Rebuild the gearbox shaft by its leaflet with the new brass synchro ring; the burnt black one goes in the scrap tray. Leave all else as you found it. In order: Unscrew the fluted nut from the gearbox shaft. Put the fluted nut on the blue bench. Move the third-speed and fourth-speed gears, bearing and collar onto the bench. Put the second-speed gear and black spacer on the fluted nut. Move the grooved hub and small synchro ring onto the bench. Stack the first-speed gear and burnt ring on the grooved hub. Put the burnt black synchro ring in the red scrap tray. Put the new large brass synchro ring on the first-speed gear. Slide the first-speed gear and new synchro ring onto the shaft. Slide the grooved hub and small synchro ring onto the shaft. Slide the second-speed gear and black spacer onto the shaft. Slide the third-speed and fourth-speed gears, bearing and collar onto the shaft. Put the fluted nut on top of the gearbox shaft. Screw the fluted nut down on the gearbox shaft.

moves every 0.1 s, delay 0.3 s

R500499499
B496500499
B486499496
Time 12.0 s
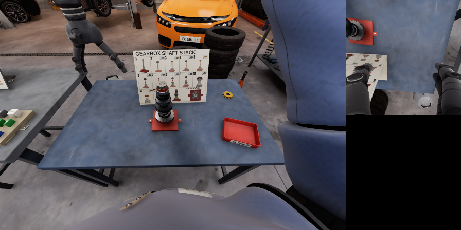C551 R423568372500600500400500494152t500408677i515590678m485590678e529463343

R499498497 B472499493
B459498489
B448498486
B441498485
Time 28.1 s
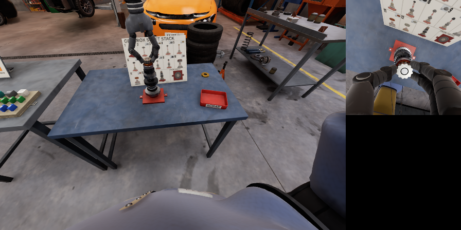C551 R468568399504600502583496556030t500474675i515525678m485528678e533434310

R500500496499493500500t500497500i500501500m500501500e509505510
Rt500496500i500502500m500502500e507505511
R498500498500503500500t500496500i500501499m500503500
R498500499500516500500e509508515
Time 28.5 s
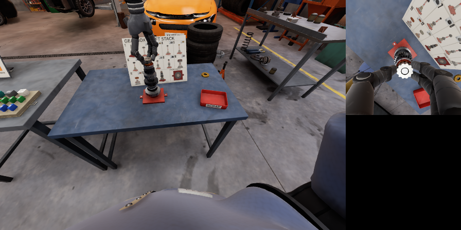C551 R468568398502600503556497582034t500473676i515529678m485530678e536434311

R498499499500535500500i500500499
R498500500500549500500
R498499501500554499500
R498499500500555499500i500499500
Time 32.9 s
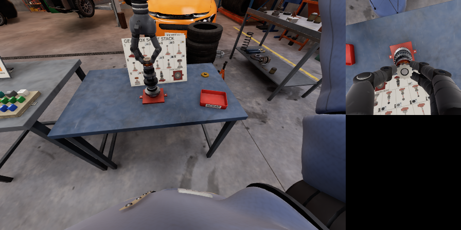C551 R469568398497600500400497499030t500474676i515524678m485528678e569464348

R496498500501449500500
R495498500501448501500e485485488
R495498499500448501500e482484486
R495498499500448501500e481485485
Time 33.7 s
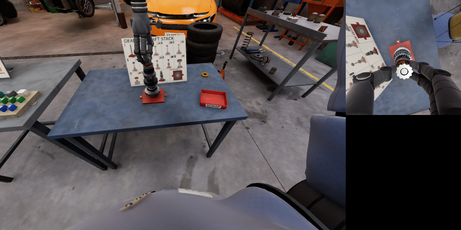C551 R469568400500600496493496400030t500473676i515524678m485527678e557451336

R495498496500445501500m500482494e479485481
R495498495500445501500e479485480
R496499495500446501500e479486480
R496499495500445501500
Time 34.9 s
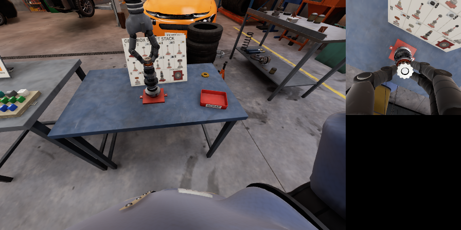C551 R468568399503600502575496566029t500475676i515526678m485527678e533434310

R499500497499493501500t500497500i500502500m500502500e508505510
R498500497499499500500t500496500i500503500m500503500e507506511
R498500498500505500500t500495500i500504499m500504499e507507512
R498500499500519500500t500495500m500503499e509508515
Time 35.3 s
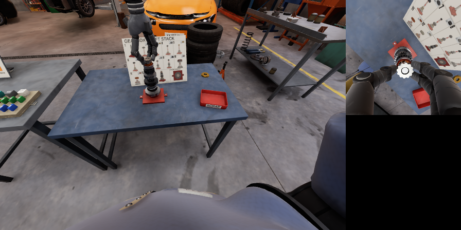C551 R468568398502600503555497583035t500473676i515530679m485530679e537434312

R499499500500538499500
R499499501500551499500i500500499m500499500
R498499501500555500500i500499500m500499500
R498499500500555500500
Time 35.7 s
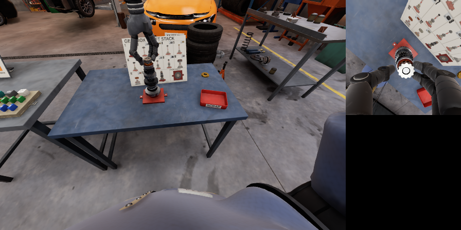C551 R468568398503600502576497565044t500467676i515534678m485534678e541437317

R499499500500555499500
R499499500500555499500
R499499500500555499500
R500499500500554499500e513518522
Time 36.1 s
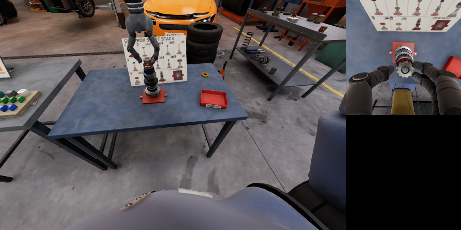C551 R467568399503600499599497490044t500466676i515533678m485533678e548443326

R500499501500554499500
R500499500500554500500
R500499499499553500500e515520519
R501499499499553499500
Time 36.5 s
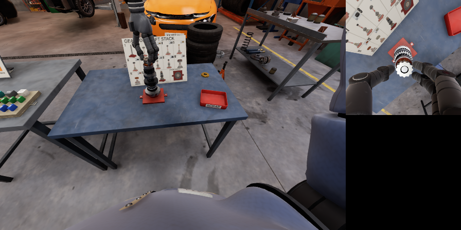C551 R468568399502600497562497422044t500466676i515533678m485533678e555450335

R501499499500552499500
R500499499500550499500e513516515
R500499498500546500500e509510509
R500499498500544500500
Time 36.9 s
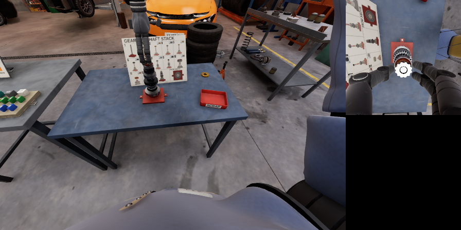C551 R468568399499600497490497401044t500466676i515533678m485533678e562458343

R500499498500545500500
R500499498499548499500e509516512
R500500498499549499500
R499499497500549500500e507514511
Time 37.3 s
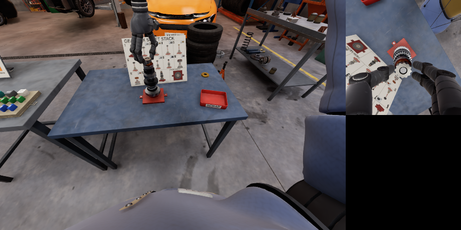C551 R469568399497600498430496429044t500466676i515533678m485533678e567463347

R499499497500550500500
R499498497500550500500
R499499498500550500500e502514509
R499499497500550499500
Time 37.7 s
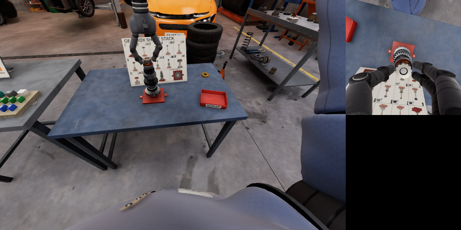C551 R469568398496600500400496493044t500466676i515533678m485533678e571469351

R498499497500550499500t500503500i500496500m500496500e498511508
R497499497500548500500t500511500i500489500m500489500
R498500498500546500500t500505499i500496499m500496499e497507505
R499499498500534500500t500512496i500491497m500490497e495499500
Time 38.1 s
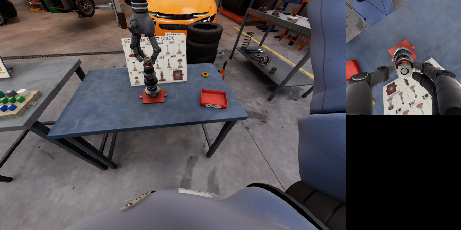C551 R469568398497600502421496561043t500467676i515532678m485532678e572473354

R499499498500516500500t500519492i500486495m500482494
R500498499500504500500t500520492i500484495m500480494
R500498499t500521492i500483495m500478493
hold
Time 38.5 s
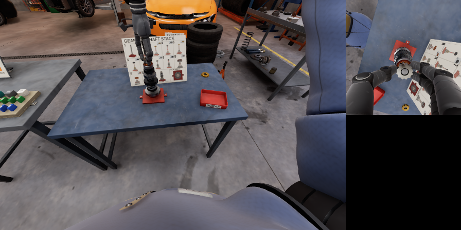C551 R468568398499600503458496591031t500475675i515525677m485530678e571474355

R500498499500487500500e498491494
R501498499500468500500
R501498499500454500500e499487491
R501498500500450500500
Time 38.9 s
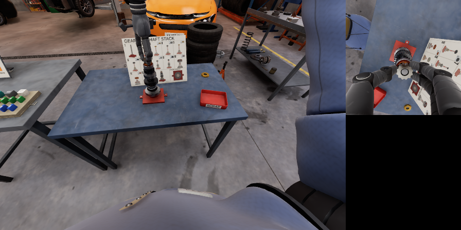C551 R468568398498600503453496588030t500475675i515524677m485529678e571473353

R500498501500450500500e497488491
R500498501500450500500
R499498501501450500500
R498498501501450500500e493488491
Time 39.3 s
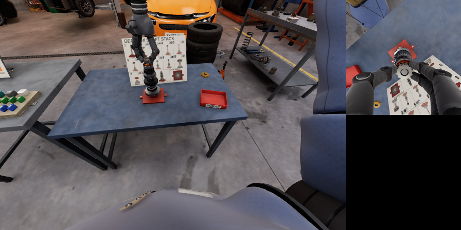C551 R469568398497600501408497539029t500474675i515524677m485528678e570467350

R498498502500450500500
R497498501500449500500e488486489
R496498501500448501500
R496498501500448501500e486485487
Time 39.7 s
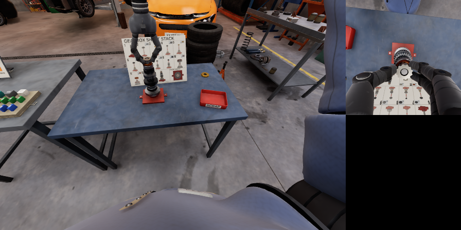C551 R469568399497600499405497469029t500474675i515523677m485528678e567462346

R495498500500447501500e483484486
R494498500501447501500e481484485
R494498499501448501500e481485485
R494498498500447501500e480485484
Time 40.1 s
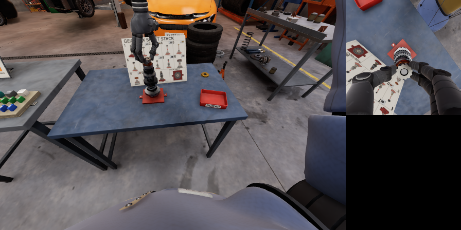C551 R469568399498600496452496412029t500473675i515523677m485528678e561455340

R493499497500446501500e478485484
R493499496500445501500
R493498495500444501500
R494499495500444500500
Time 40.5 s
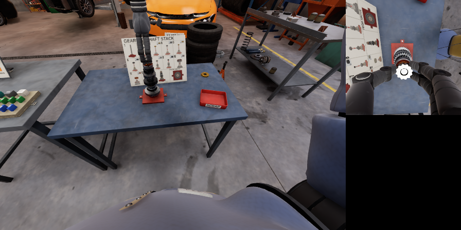C551 R469568400501600496526496403029t500474675i515523677m485528678e553447332

R494499494500445500500e477486480
R495499493500445500500e478487479
R495499493499445501500e480488480
R496499492499445501500
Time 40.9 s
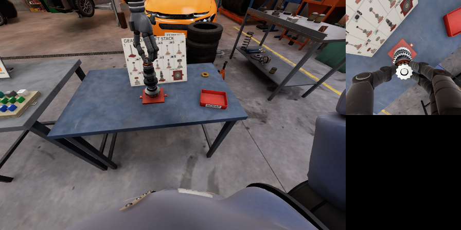C551 R468568400503600498587496451030t500474675i515523677m485528678e544441323

R497499492500445500500
R498499492500446500500
R499499492499448500500e488495487
R500499493499455500500t500513496i500490497m500487497e498498496
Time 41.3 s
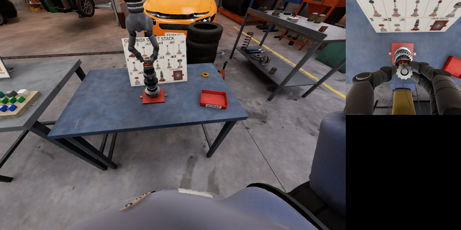C551 R467568399504600501596496528029t500475675i515524677m485529678e536436313

R501499494499469501500t500501499i500497499m500497499e507502504
R501499495499483501500t500498500i500500499m500500499e510504509
R501500496499491500500t500497500i500501500m500501500e508505510
Rt500496500i500501500m500502500e507505511
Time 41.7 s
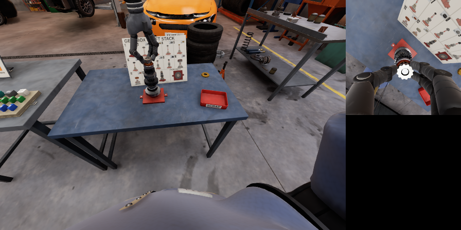C551 R468567398502600503562496579031t500475675i515526678m485531678e535433310

R499500498500502500500i500501500m500502500e507505512
R499499498500514500500m500502500e509507514
R498499499500533499500t500499500i500499499m500500499
R498499500500548499500m500499500
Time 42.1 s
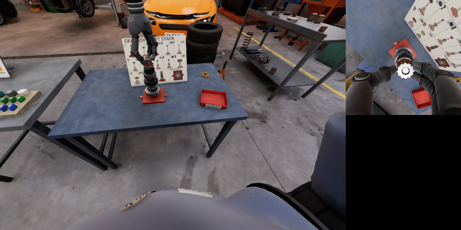C551 R468568398502600503556497583038t500471675i515530678m485533678e538435313

R498499500500554500500i500497499
R499499500500555500500
R499499500500556499500
R498499500500555499500i500497499
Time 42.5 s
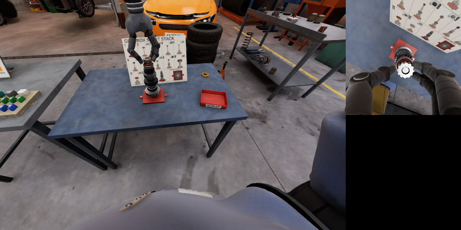C551 R468568399503600501593497536040t500470675i515531677m485532678e544439321

R498499500500555499500e512518522
R499498500500555499500
R500498500500555500500i500498500
R500499500500554500500e516520522
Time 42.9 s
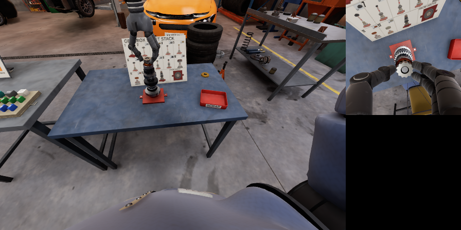C551 R468568399503600498590497457039t500470675i515529677m485532678e551446330

R500499499499553500500
R499499499499553499500
R500499499500552499500e513519518
R501499499500551499500i500501500e512514513
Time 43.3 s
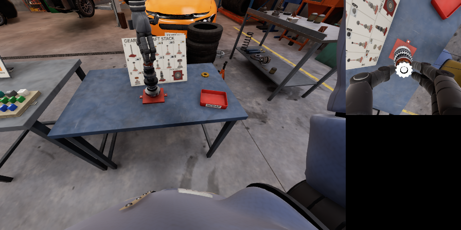C551 R468567399500600497533497406039t500469675i515528677m485532678e558453338

R501498498500548500500e510510509
R500498498500545500500
R500499498500544500500
R500500498499546500500e509516513
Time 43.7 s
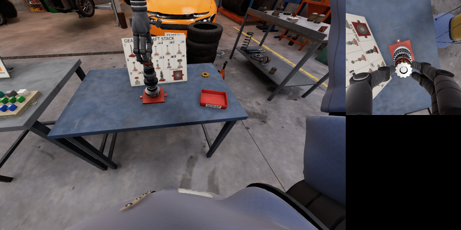C551 R468567399498600497461497408039t500469675i515529677m485532678e564459343

R500499497499549500500
R499498497500550499500
R499498497500550499500t500499500i500502500e505515511
R499499497500550500500
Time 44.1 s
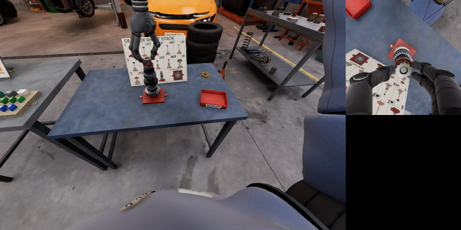C551 R469567399496600498412496453039t500469675i515529677m485532678e569465348

R499499497500550500500e504513509
R499499498499549500500t500499501i500502501
R498498498499550499500i500500501m500498500e498511508
R498499498500548499500t500508501i500491501m500490500
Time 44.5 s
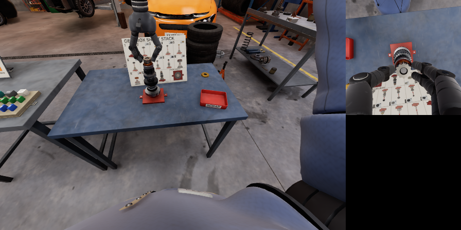C551 R469567398496600501403496524041t500468675i515531677m485532678e572470352

R497500497500546499500t500503499i500497499m500497499e496506505
R498499498500539500500t500510497i500492498m500492498e495495497
R499498498500523500500t500517493i500488495m500485495
Rt500521492i500485495m500482494
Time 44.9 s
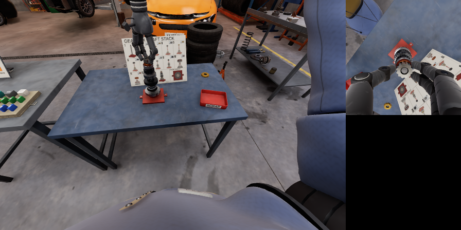C551 R468567398498600503441497581034t500472676i515527678m485529679e571474354

Rt500519493m500481494
Rt500521492i500483494m500479493
Rt500520493i500483495m500479494
Rt500514496i500488497m500484496
